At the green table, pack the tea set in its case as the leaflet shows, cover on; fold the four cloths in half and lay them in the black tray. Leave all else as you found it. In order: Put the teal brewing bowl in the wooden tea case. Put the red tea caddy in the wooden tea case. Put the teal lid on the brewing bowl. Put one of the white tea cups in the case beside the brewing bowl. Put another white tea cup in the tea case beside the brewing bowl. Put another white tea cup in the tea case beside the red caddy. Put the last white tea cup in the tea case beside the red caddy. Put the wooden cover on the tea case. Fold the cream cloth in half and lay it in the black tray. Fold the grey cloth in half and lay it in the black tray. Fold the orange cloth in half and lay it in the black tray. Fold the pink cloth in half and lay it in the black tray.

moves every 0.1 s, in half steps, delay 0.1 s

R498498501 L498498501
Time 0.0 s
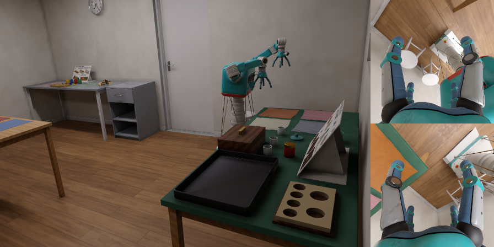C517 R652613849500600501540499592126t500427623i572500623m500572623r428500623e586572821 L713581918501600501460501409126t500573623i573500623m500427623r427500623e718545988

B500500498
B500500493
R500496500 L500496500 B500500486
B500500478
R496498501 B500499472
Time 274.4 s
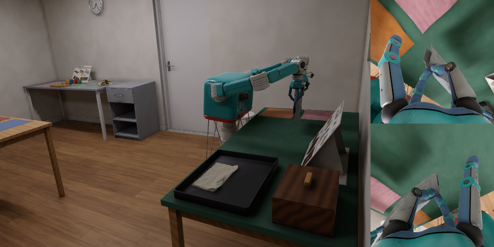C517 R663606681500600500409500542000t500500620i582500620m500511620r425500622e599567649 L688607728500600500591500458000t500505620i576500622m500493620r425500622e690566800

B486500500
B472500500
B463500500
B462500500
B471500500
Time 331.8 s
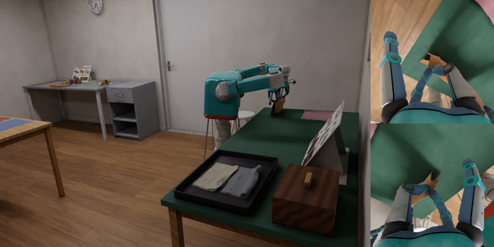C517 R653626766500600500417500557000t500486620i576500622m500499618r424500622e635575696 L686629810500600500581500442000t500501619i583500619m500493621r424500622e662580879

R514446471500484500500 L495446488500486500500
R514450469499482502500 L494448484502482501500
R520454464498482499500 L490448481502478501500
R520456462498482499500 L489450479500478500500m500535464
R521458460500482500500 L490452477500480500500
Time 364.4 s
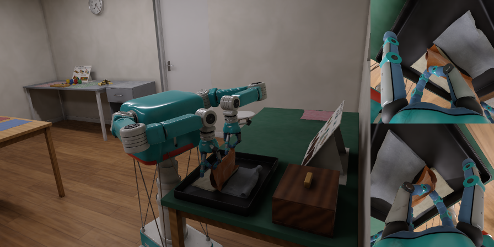C517 R518630518505600498415505553000t500486620i575500622m500499618r424500622e450582489 L547629564504600498585495447000t500499618i583500619m500492621r424500622e590576623

R502496501 L509496496
R504496499499500502500 L517494490
R507498498 L520492489
R504498499 L522492487
R504498499 L522492487499500502500
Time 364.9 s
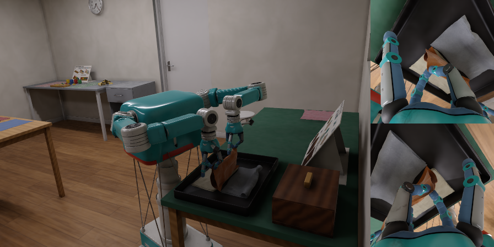C517 R519630518504600498415504553000t500486620i575500622m500499618r424500622e451582489 L550629562504600498585495447000t500499618i583500619m500492621r424500622e590576623

R504498499499500502500 L520494489
R504500499 L512502495
L502510499
R498500499 L498514501
R498502501 L498512501
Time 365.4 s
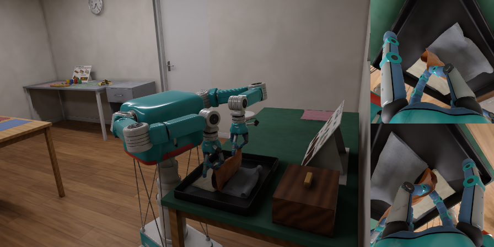C517 R520631518503600498415504553000t500486620i575500622m500499618r424500622e452582490 L554629559503600498585496447000t500499618i583500619m500492621r424500622e590577623

R493502502501500498500 L490510508501500498500
R488504505499500496500 L480506513499500496500
R488504507497500495500 L476504514
R487504509497500495500 L478504515497498495500e500492500
R488506507 L478506515
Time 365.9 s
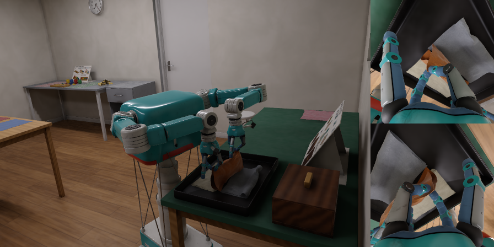C517 R519632518505600497415506553000t500486620i575500622m500499618r424500622e450583489 L551632561505600497585494447000t500499618i583500619m500492621r424500622e590578623

R486504505499500498500 L478504515499500498500
R491502504499500498500 L487502511
R497498503
hold
hold
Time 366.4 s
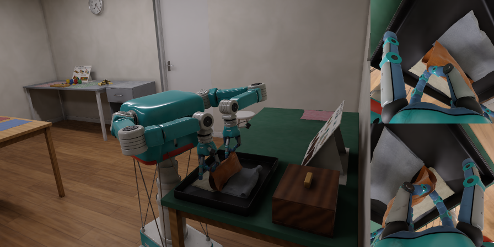C517 R516634519508600496415509553000t500486620i575500622m500499618r424500622e448583488 L547634564507600496585492447000t500499618i583500619m500492621r424500622e590577623

hold
R493506504499500498500 L488506505497500495500
R485514509497500495500 L480514511496500493500
R481518510496500493500 L476516512498500493500
R481518510496500493500 L478518513498500493500
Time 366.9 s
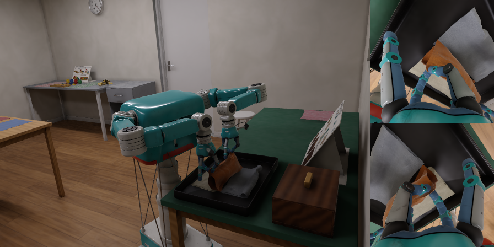C517 R515636520510599494416512552000t500486620i575500622m500499618r424500622e446585487 L545636565510599494584488448000t500499618i583500619m500492621r424500622e589578621

R483516510496500493500 L479518515496500493500
R483516510496500493500 L478518515496500493500m500536463
R483514508497500495500 L480516511498500493500
R485514509497500495500 L483514510497500495500
R487514509497500495500 L485514511497500495500
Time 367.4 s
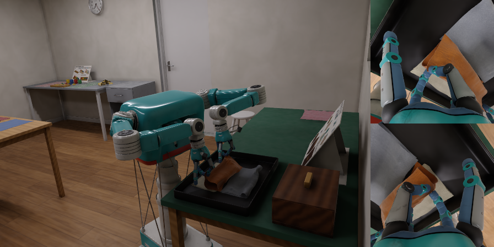C517 R510641523516598491416519552000t500486620i575500622m500499618r424500622e442588486 L539641568516598491583481448000t500499618i583500619m500492621r424500622e588580618

R485514509497500495500 L487514509497500495500
R483516508497500495500 L485514509497500495500
R485514509497500495500 L485514509497500495500
R487514509497500495500 L485514509497500495500
R488514507497500495500 L485514509497500495500
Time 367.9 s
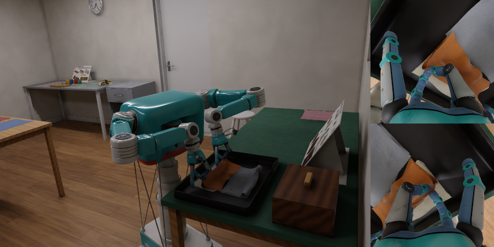C517 R507646525520597489417523551000t500486620i575500622m500499618r424500622e440590485 L536646570520597488582477449000t500499618i583500619m500492621r424500622e586582615

R491508504 L490508506
hold
hold
hold
L499498502
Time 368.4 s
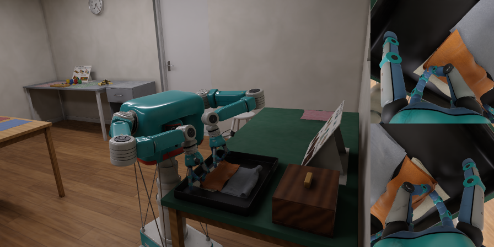C517 R506648525523597487418526551000t500486620i575500622m500499618r424500622e438592485 L534648571522597487582474449000t500499618i583500619m500492621r424500622e585583613

R499496502
L501500502
hold
hold
hold
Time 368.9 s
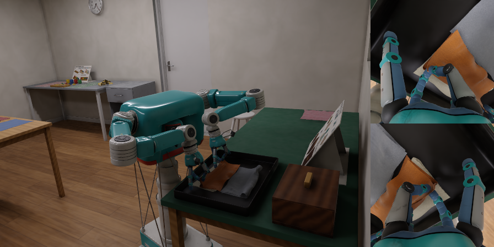C517 R506648526522597487418526551000t500486620i575500622m500499618r424500622e439591485 L534648571522597487582474449000t500499618i583500619m500492621r424500622e585583613

R496496501t500521485i502500499m500474472r499500499 L497496503t500484485i501500499m500533468r498500499
R495496503t500510494i510500495m500491490r491500495 L495496505t500499496i506500496m500517486r490500495
R493496504t500495502i517500490m500515503r485500491 L493496504t500518504i508500495m500493499r484500490
R493496504t500489503i515500490m500525505r484500490 L495496503t500523506i508500494m500483502
R495496503t500486504i512500491m500527506r487500491 L495494503t500525506m500481502r491500493
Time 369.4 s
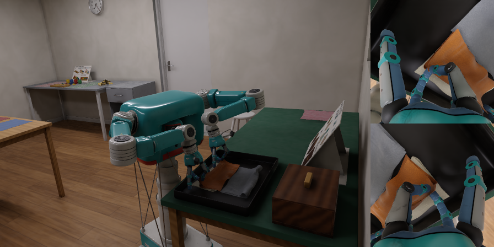C517 R505647526522597487418526551006t500486620i587500616m500505618r414500616e438591485 L533648572522597487582474449004t500508619i589500615m500491620r413500616e585583613

R495496505t500492502m500517503 L493494504t500514503i504500497m500486503r492500494
R493496504i506500495m500506501 L493496504t500504500m500494501
R493492504i503500497r499500499 L495494503t500499500m500499501
R495482503i501500499 L495480503i503500497
R495470503 L493464504i503500497
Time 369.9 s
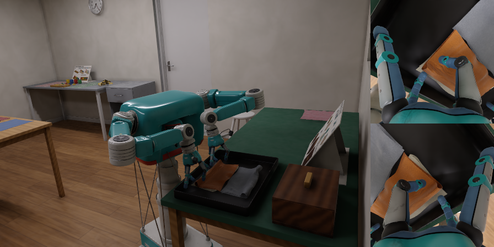C517 R503647527522597487418526551037t500475623i596500609m500525623r404500609e438591485 L532647573522597487582474449038t500525623i592500612m500475623r404500609e585583612

R495456505i502500498 L493446504i503500497
R497446505e498462499 L497434503502502501500
R499448502501504502500 L509436498505508505500i506500495
R504452501505508505500 L521446491507514512500
R513458497508512510500 L536454482509516515500i503500497
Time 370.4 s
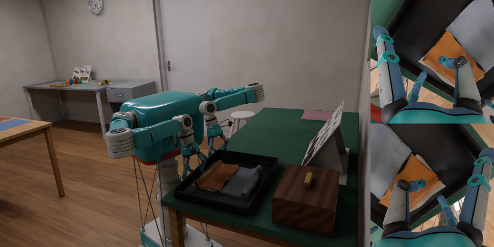C517 R503635527521597488419524553037t500475623i595500610m500525623r404500609e438582485 L533632573519597488580478445037t500525623i594500611m500475624r404500608e586574617

R520460495508514510500 L549460478509514513500i502500498e521488540
R529464491510514511500 L558468476510514511500
R536466489510514511500 L558474474508512510500
R543472486508512510500 L561482472506510508500
R546476483508512510500 L563484473504510507500
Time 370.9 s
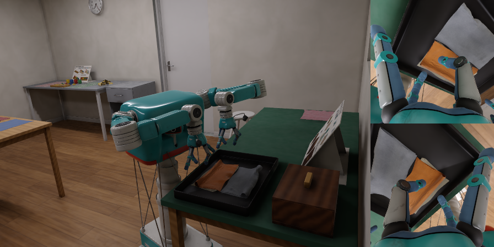C517 R509626525511599494424512563037t500475623i595500610m500525623r404500609e444578487 L545624567507600495575491434037t500525623i595500610m500475624r404500608e590573624

R548480481508512510500 L561488472504510507500
R548484483506512510500 L559490472505508505500
R538490487504508507500 L549494478503506505500
R527494491503506503500 L535496484501506502500
R514496495 L516496494
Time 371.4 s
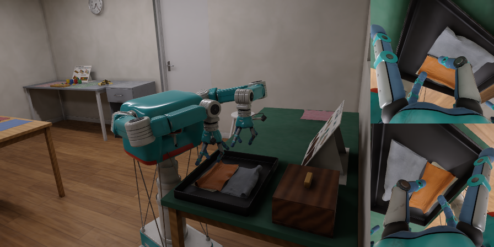C517 R522622520500600500430500572037t500475623i595500610m500525623r404500609e456577492 L563622559500600499569500428037t500525623i595500610m500475624r404500608e591575626

L502498499500500500500
R498496501500500500500
hold
hold
hold
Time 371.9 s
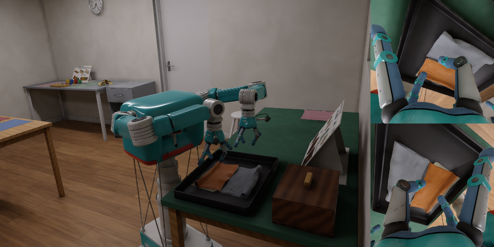C517 R523621520500600500431500572037t500475623i595500610m500525623r404500609e457577492 L564622558500600500569500428037t500525623i595500610m500475624r404500608e591575626

L498496501
hold
L498496501
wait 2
R499500498497494497500 L486502505499496498500
R495506495495488495500 L471508509497490495500
R489512495494484492500 L458516512494482492500
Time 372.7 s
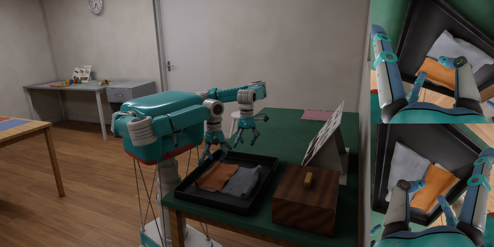C517 R523622519502600499429502570037t500475623i595500610m500525623r404500609e456577492 L562622559501600499571498429037t500525623i595500610m500475624r404500608e591575626

R486518496492480492500 L450524516492478490500
R484526500490478491500 L452530519490476489500
R481532501490476489500 L452534517490476489500
R481536503492476490500 L454538517492476490500
R478540507492478490500 L458542518493476488500
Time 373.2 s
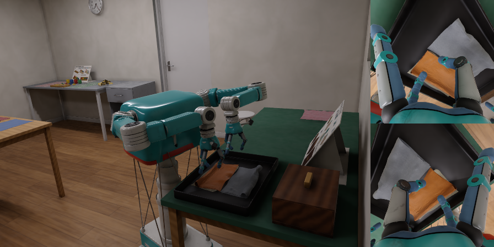C517 R520629519511599492417514554037t500475623i595500610m500525623r404500609e450580489 L549631562512599492583486446036t500525623i595500610m500475624r404500608e590576623

R477546510490482489500 L464544518492482490500
R474550512492488490500 L469544517492488490500
R478544513494494490500 L476536512494494490500
R480532511496498493500 L483528510
R478528513 L482526512499500498500
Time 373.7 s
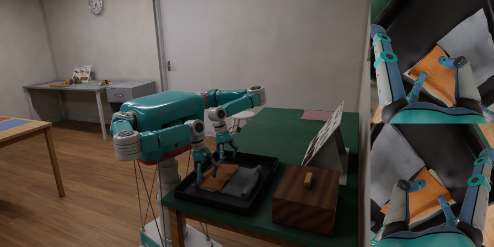C517 R514642521522597488413525542037t500475623i595500610m500525623r404500609e443587486 L541642566522597488587475458036t500525623i595500610m500475624r404500608e588581617

R478526515 L478526513
R480518513 L480518511
R483510510 L483508510
R483506508 L485506511e496500493
R483506510 L485506511
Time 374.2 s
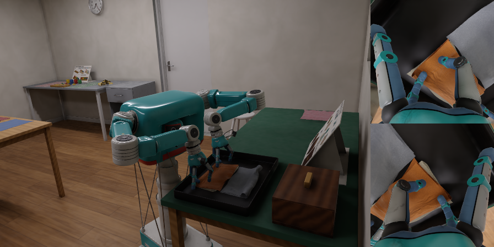C517 R509648524523597487413526542037t500475623i595500610m500525623r404500609e440591485 L536648569523597487587474458036t500525623i595500610m500475624r404500608e586585614

R485506511 L483506510
R485504509 L485506509
R490502506 L490502506
R497496503 L497496503
R499480502 L500480500
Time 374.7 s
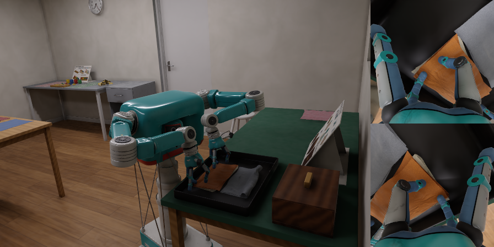C517 R505649526523597487413526542036t500475623i595500610m500524623r404500609e439592485 L533650571523597487587474458036t500525623i595500610m500475624r404500608e585586612

R502462501e502472501 L500462500
R500456500 L500454500
R502456499 L502456499
R507466498501504502500 L514466495501504502500
R516474496505510505500 L525474490505510505500
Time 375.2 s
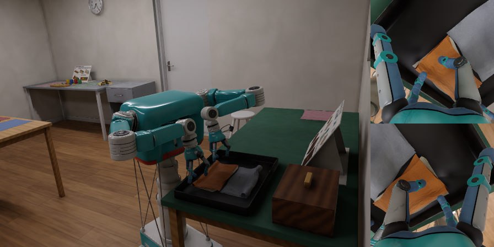C517 R506640525522597487413526542037t500475623i595500610m500525623r404500609e439587485 L534640570522597487587474458036t500525623i595500610m500475624r404500608e585580613

R524472494506514508500 L539472485506514508500
R529466491508516508500 L549466480508516510500
R531462492508518510500 L553464479508518510500
R531462492508518510500 L553464479508518510500
R532464490510518509500 L553462479508518510500
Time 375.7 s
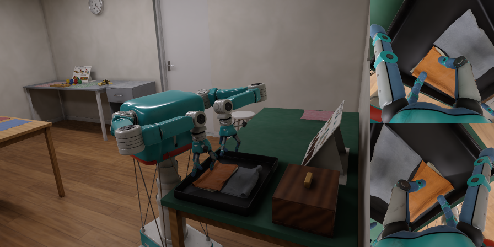C517 R513632523512599491419515556037t500475623i595500610m500525623r404500609e445582487 L546633565513599491581485444036t500525623i595500610m500475624r404500608e590577622

R532464490510518509500 L554462477508520510500
R531464492508518510500 L554464477508520510500
R529464491508518510500 L551464478508518510500
R523470491506516508500 L541470484506514508500
R516480496505510505500 L528478489505512505500
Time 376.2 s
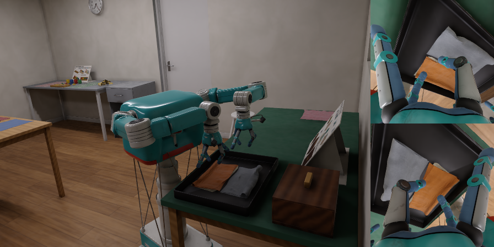C517 R522623520502600499429502570037t500475623i595500610m500525623r404500609e454578491 L561623559501600498572498430036t500525623i595500610m500475624r404500608e591575626

R508488500 L514488495
R502494501500502500500
hold
hold
R496498499 L498496499
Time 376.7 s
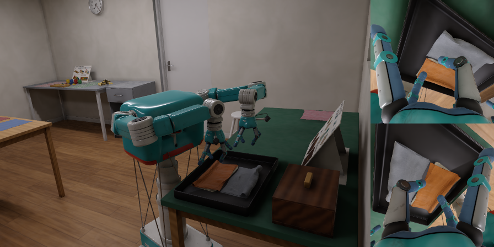C517 R524621520500600500431500573037t500475623i595500610m500525623r404500609e457577493 L564622558500600500569500427036t500525623i595500610m500475624r404500608e591575626

B500501503
B500501508
B500501515
R499496504 B500501521
L499498504 B499502526
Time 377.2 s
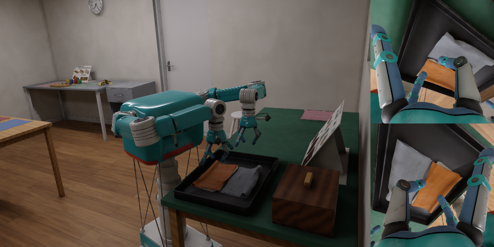C517 R527622522500600500429500570037t500475623i595500610m500525623r404500609e461577492 L566621561500600500571500430036t500525623i595500610m500475624r404500608e590575630

B499503530
B499504536
R501498502 B499505540
B498507544
B498509548
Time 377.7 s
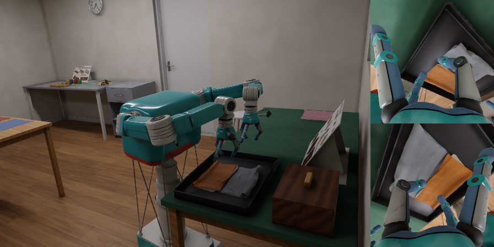C517 R537622530500600500420500561037t500475623i595500610m500525623r404500609e474577492 L571622574500600500580500439036t500525623i595500610m500475624r404500608e588575643

L499496502 B498511552
B498513556
B497515560
L499498502 B498517563
B498520569
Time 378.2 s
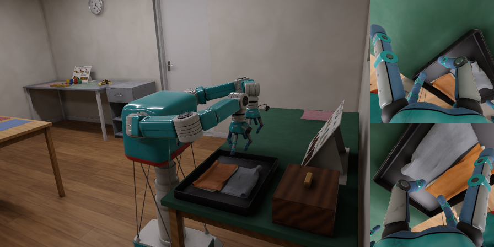C517 R553622546500600500409500542037t500475623i595500610m500525623r404500609e498577495 L576622596500600500591500458036t500525623i595500610m500475624r404500608e579575666

R501498502 B498522569
R500498500 B499525572
B500528577
R501498504 B501531576
R500498500 L500498500 B502533579
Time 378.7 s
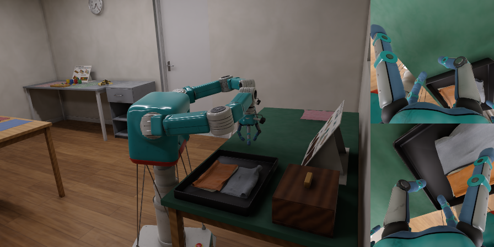C517 R568622572500600500401500516037t500475623i595500610m500525623r404500609e529577508 L576622627500600500599500484036t500525623i595500610m500475624r404500608e559575694

B503536580
B504539572
B505542566
B505546562
B504548561
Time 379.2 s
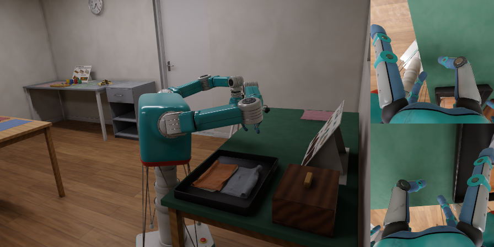C517 R577621608500600500402500481037t500475623i595500610m500525623r404500609e562577534 L567621663500600500598500519036t500525623i595500610m500475624r404500608e527575720

B503551560
B503555558
B503558558
B503561556
B502563554
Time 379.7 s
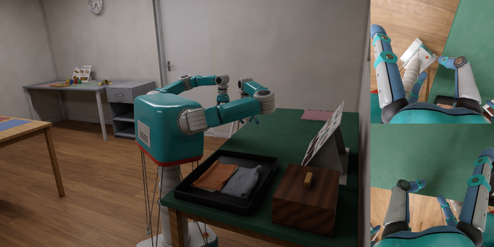C517 R577622643500600500413500451037t500475623i595500610m500525623r404500609e585577568 L550622691500600500587500549036t500525623i595500610m500475624r404500608e494575733

B501566551
B501569548
B501572546
B501575543
B501577539
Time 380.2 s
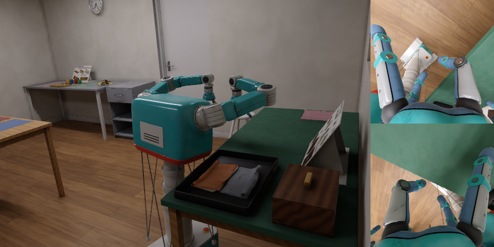C517 R567621674500600500431500428037t500475623i595500610m500525623r404500609e598577609 L527621713500600500569500572036t500525623i595500610m500475624r404500608e458575736

L500498500 B500580535
B499582531
B499584526
B499587522
B498589518
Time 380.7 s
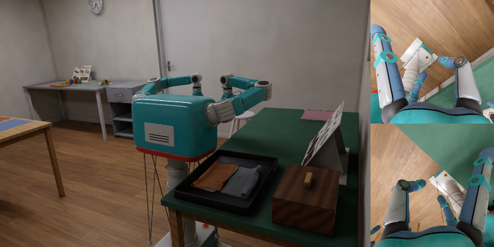C517 R557622694500600500447500415037t500475623i595500610m500525623r404500609e600577636 L510622724500600500553500585036t500525623i595500610m500475624r404500608e438575733

B497590513
B497592507
B497594502
B497595498
B495593516
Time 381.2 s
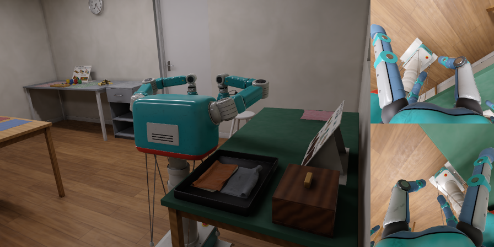C517 R555622698500600500449500414037t500475623i595500610m500525623r404500609e600577644 L507622726500600500551500586036t500525623i595500610m500475624r404500608e432575732

B496592533
hold
R498498501 B505593518
B515595485
R507500498 L507498498 B519595477
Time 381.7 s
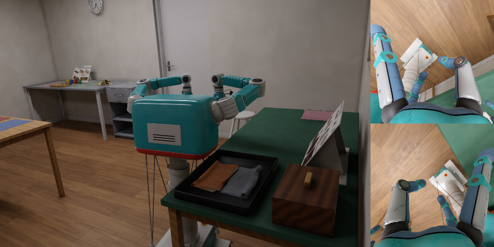C517 R547621705500600500458500409037t500475623i595500610m500525623r404500609e597577652 L497622729500600500542500591036t500525623i595500610m500475624r404500608e424575728

R502496494 L501496496 B524594476
B531594476
B537593476
B544592476
B549591476
